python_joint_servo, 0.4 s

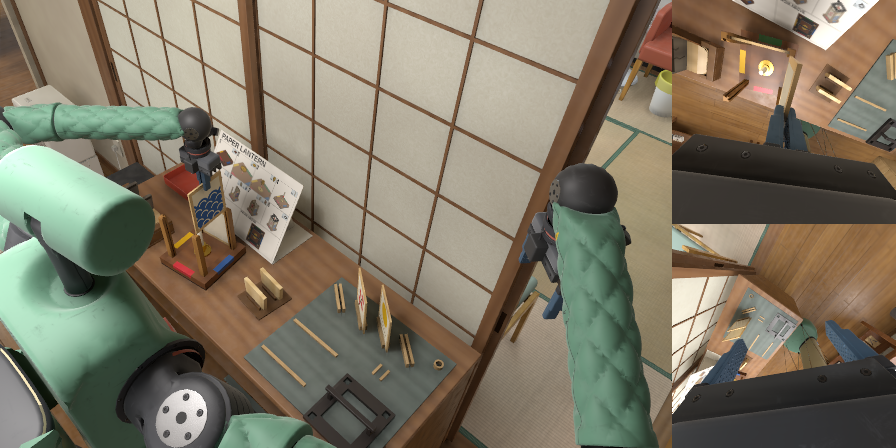R joints 112 74 -84 111 -74 112 -97, 618 -480 681, 0 0 -100, -67 -75 0, 110. L joints 59 82 -62 129 85 -91 56, 552 437 369, 0 1 -100, 17 -99 -1, 4. Torso joints 849. Camera -52 -600 1392, 53 46 -71, 69 -73 4
right.servo_j([1.948, 1.292, -1.461, 1.942, -1.286, 1.962, -1.700])
right.gripper.move(0.110)
left.servo_j([1.029, 1.426, -1.077, 2.256, 1.478, -1.584, 0.983])
left.gripper.move(0.004)
torso.move(0.849)

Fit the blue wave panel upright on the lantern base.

left.servo_j([1.019, 1.424, -1.083, 2.254, 1.467, -1.576, 0.983])
left.gripper.move(0.000)
